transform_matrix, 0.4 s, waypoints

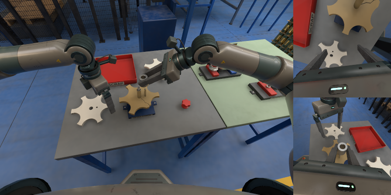R 517 17 1049, 13 75 -65, 99 -17 0, 35. L 465 195 967, 0 1 -100, -76 -65 0, 128. Base. Head 0 53. Camera 130 1 1439, 60 0 -80, 0 -100 0
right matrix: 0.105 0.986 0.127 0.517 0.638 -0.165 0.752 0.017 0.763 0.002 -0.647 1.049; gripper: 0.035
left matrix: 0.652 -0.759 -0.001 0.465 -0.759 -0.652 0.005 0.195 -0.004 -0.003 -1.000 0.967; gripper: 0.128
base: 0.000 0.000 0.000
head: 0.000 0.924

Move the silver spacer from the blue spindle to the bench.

right matrix: 0.103 0.986 0.130 0.571 0.634 -0.166 0.755 -0.097 0.766 0.005 -0.643 1.017; gripper: 0.001
left matrix: 0.645 -0.764 -0.002 0.475 -0.764 -0.645 -0.004 0.078 0.002 0.004 -1.000 0.958
head: 0.001 0.923
